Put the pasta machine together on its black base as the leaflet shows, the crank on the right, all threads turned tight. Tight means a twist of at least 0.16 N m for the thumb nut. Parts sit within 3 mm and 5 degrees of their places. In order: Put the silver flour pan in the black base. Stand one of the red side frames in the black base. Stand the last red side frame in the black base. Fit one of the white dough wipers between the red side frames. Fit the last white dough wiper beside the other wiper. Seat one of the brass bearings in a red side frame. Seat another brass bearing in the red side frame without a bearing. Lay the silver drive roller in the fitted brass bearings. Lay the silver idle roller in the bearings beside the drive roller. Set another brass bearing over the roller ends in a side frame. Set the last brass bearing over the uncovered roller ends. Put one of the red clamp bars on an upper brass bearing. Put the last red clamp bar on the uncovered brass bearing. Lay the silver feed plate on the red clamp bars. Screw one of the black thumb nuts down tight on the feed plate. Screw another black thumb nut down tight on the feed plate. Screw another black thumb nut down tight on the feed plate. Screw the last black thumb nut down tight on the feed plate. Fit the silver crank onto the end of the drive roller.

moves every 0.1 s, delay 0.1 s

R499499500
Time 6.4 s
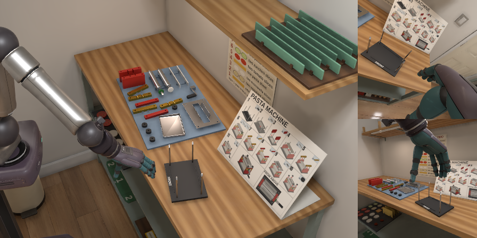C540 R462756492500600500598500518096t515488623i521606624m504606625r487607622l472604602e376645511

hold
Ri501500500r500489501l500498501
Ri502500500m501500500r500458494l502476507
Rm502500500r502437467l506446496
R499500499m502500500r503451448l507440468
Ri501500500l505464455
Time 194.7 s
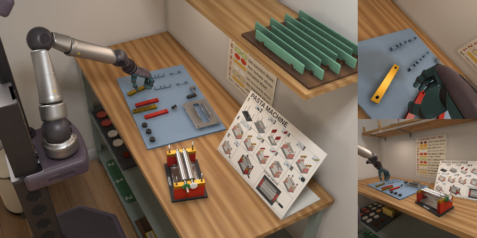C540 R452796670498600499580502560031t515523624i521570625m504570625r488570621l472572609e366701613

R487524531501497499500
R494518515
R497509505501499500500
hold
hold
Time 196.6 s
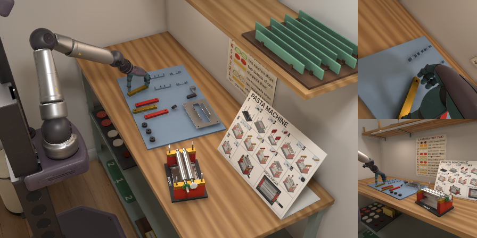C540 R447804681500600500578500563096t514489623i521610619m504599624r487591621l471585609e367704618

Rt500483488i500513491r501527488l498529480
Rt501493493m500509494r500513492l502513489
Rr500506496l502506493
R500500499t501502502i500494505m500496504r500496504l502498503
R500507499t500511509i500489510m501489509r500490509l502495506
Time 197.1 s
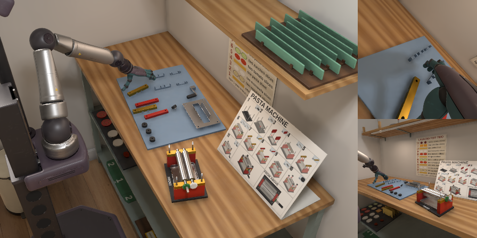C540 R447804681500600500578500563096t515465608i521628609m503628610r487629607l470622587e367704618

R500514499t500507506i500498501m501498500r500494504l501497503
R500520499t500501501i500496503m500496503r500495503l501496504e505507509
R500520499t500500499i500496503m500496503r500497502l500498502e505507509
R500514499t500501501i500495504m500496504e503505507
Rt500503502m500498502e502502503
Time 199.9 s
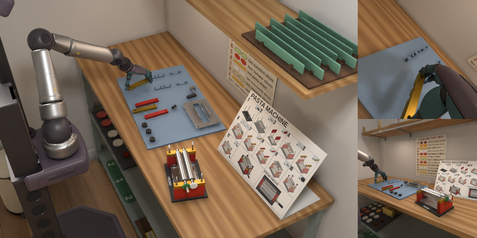C540 R449799677500600500579500562096t515484621i521612621m504611623r488605621l472603603e366702615

R524473441500507500500
R525472437500507501500e505480468
R525472436499507501500
R525472435499507501500
R525472436499507500500t499512503i499487505
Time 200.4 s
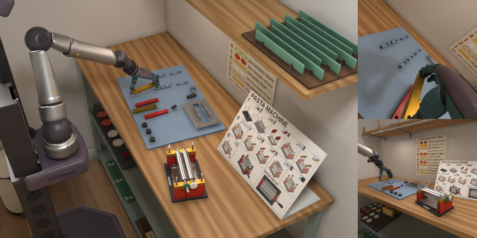C540 R459789653499600500584501554096t516484621i521612621m504611623r488605621l472603603e368693601

R526473435500508500500
R526474435500508500500
R526476434499508501500e507491473
R526479433499508501500e508493476
R527481433499508501500e510494478
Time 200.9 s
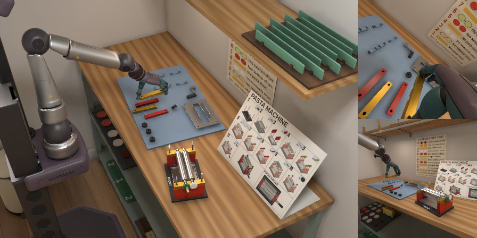C540 R470778627499600500590501544096t515484621i521612621m504611623r488605621l472603603e372688588

R527483432499508500500t499511503i499486504e512494478
R527485432499508500500e515495480
R527488431499507500500e517496483
R527491431500508500500e520498490
R528493431500508500500e523500499
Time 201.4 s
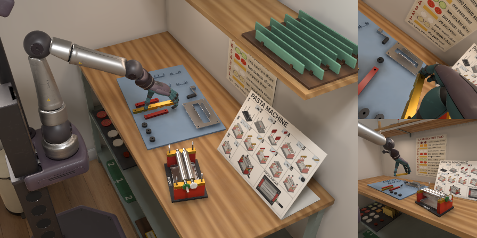C540 R482772599498600499594503534096t515483621i521611622m504611623r488605621l472603603e378686580

R528495431500508500500e528503509
R528498431499508500500
R528500431499508500500
R527504431500508500500m501498500
R525508435500508500500
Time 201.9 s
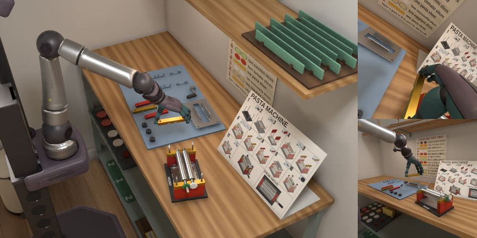C540 R494771571497600499597503523096t515483621i521610622m504610623r488605621l472603603e392688584

R519516449500506500500
R512522467500504500500e534510506
R505518484e521507504
Rt501512503
R499502498
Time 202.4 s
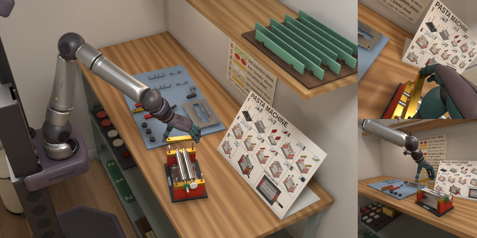C540 R501778555497600499599503517096t514483621i521611622m505611623r488605621l472603603e405692586

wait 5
R499499500
hold
hold
R499501500
R499504500
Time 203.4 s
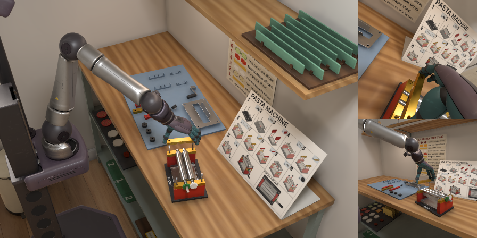C540 R501779555497600499599503517096t515484621i521611621m505611622r488605621l472603603e405692586

R499507500
R499509499
R499512499
R499515499
R499512500
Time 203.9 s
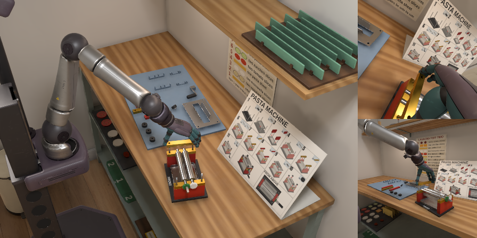C540 R501783555497600499599503517096t515484621i521611621m505611622r488605621l472603603e407692586

hold
hold
hold
hold
R499504500498500498500
R498509500497500496500
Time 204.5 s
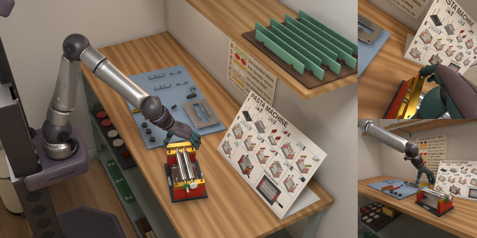C540 R501786555497600499599503517096t516484621i521611621m505611622r488605621l472603603e407693586

R498515500t499510502i500487504m499496501
R498517499
R499513499
R499507499
hold
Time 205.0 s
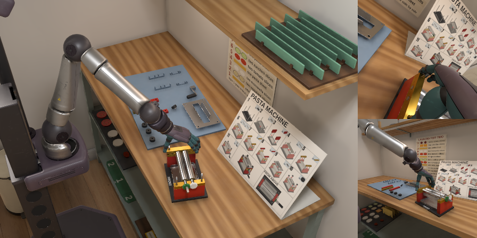C540 R500791555500600496599500516096t516485621i521612621m504612623r488605621l472603603e408693586

hold
Rt498507502i500489504m500497501
Rt499502500i500496501m500499500
Rt500499499i500501499m500501499r500501500
Rt500497499i500503498m500503498r500504499l500503498
Rt500496498i500505497m500505497r500506498l500504497
Rt502492495i500506496m500506496r500509495l500510493
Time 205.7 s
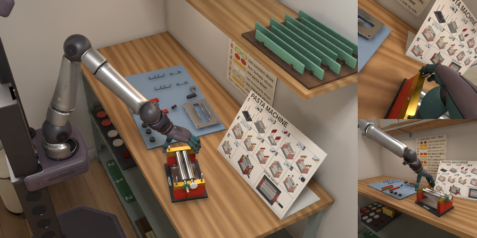C540 R501791555500600496599500516096t516480620i522615619m504615620r488609620l472604602e408693586

Rt499493495i500503498m500504498r500508495
Rt496497497r500507495
Rt498500500l500504496
Rt500501501
R499498500m500499500
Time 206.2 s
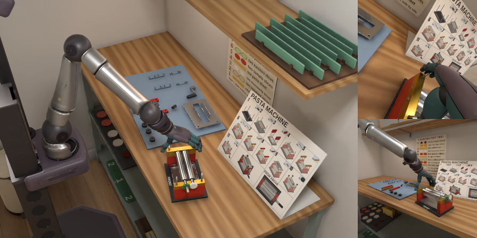C540 R501791555500600496599500516096t514475616i522618617m504619618r488619614l473613596e409693585

R499494500l499503498
R499486500
R498472501
R497459505e475493502
R490456519500499500500e464490501
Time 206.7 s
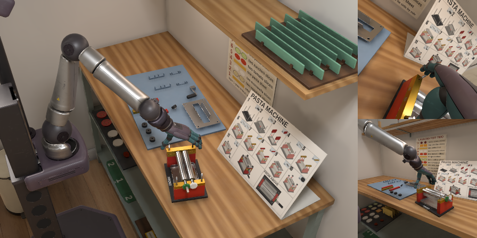C540 R500784556500600496599500517096t515475616i522618617m504618618r488619614l472615594e404691585

R482463535500498500500e455489499
R475477550500497500500e451488494
R471489557501496500500e453491490
R471499560501496500500
R471503560501496500500
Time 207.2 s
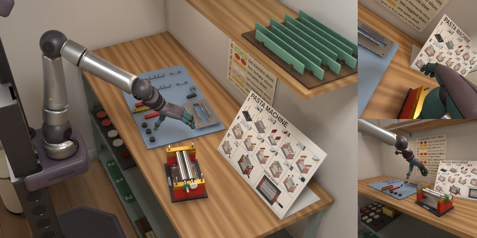C540 R491774575501600497598500520096t515475616i522618617m504618618r488619614l472615594e385687583

R471506561501496500500
R471508561501496500500e472502513
R470511562501496501500
R470514562501496501500
R470516561501496501500
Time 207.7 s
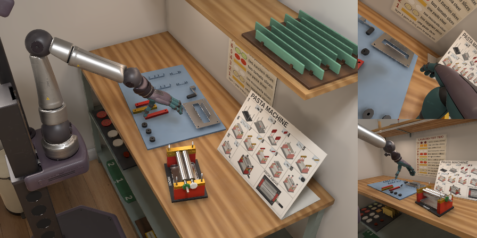C540 R479778600501600498597500525096t515475616i522618617m504618618r488619614l472615594e374688588

R471518560501496500500
R472520559501497500500
R472523558501497500500
R472524557502497500500
R472526556502496500500
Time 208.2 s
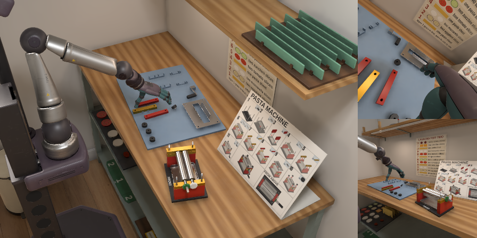C540 R467787625501600499595500530096t515475616i522618617m504618618r488619614l472615594e365693599

R474530553
R477534548501497500500e493518530
R483535535e500515526
R489532520501498501500e508509517
R495522508e510503508
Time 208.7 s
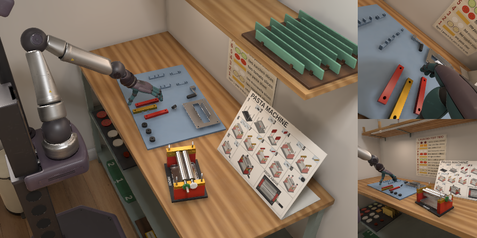C540 R458800643501600500594500533096t515475616i522618617m504618618r488619614l472615594e363699610

Re507501503
hold
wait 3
R500500498
R501500498
hold
